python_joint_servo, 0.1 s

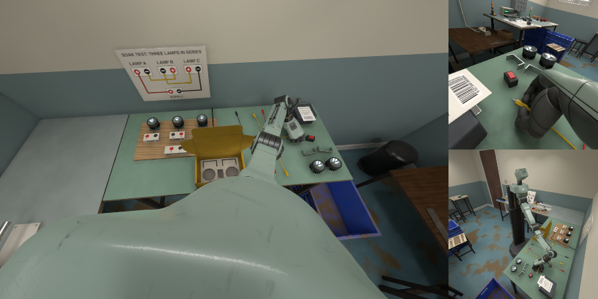R joints 7 51 34 -38 -94 140, 738 -230 -2, 30 -24 -92, -74 -66 -7, 1, tips 23 40 129, 25 68 130, 8 52 90, -13 48 80. Torso joints 591. Base. Camera 92 21 755, 48 15 -86, 31 -95 0
arm.servo_j([0.119, 0.884, 0.599, -0.660, -1.639, 2.443])
arm.gripper.move(0.001)
arm.move_thumb(0.023, 0.040, 0.129)
arm.move_index(0.025, 0.068, 0.130)
arm.move_middle(0.008, 0.052, 0.090)
arm.move_ring(-0.013, 0.048, 0.080)
torso.move(0.591)
base.move(0.000, 0.000, 0.000)

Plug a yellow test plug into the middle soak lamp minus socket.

arm.servo_j([0.119, 0.886, 0.585, -0.657, -1.630, 2.448])
arm.gripper.move(0.000)
arm.move_thumb(0.023, 0.044, 0.127)
arm.move_index(0.025, 0.065, 0.129)
arm.move_middle(0.008, 0.052, 0.087)
arm.move_ring(-0.013, 0.048, 0.077)
